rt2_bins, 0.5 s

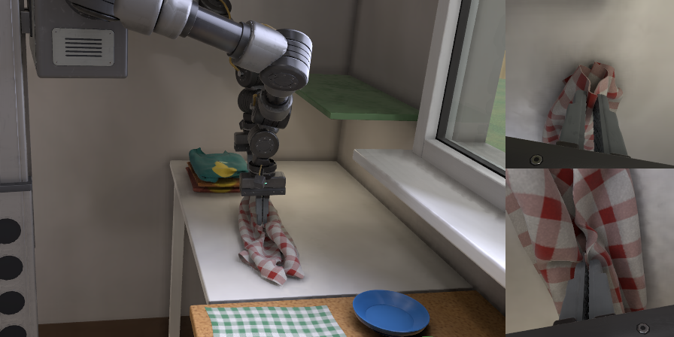R 486 -127 781, 6 -2 -100, -96 26 -7, 2. L 530 44 836, 3 -12 -99, 96 -26 6, 10. Base. Camera -91 -1375 1386, 38 87 -32, 93 -37 8

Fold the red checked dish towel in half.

0 132 143 120 130 133 128 254 133 148 91 144 129 129 243 128 128 128
